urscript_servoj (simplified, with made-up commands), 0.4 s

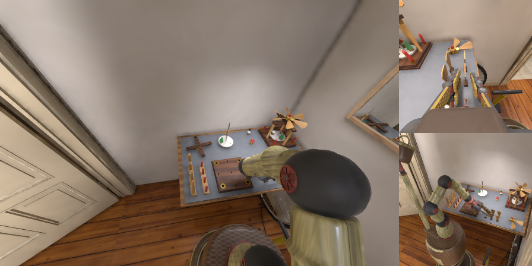R joints 5 -17 62 107 -86 52 149, 426 -251 98, 16 -81 -57, -98 -17 -4, 26. Torso joints 172. Base. Camera 55 192 825, 69 1 -72, 2 -100 0
servoj([0.0813, -0.2934, 1.0841, 1.8751, -1.4961, 0.9145, 2.5987])
rq_move(204)
set_torso([0.172])
set_base([0.000, 0.000, 0.0000])

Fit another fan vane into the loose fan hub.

servoj([0.0862, -0.2928, 1.0842, 1.8735, -1.4998, 0.9121, 2.5980])
set_base([0.000, 0.000, -0.0001])
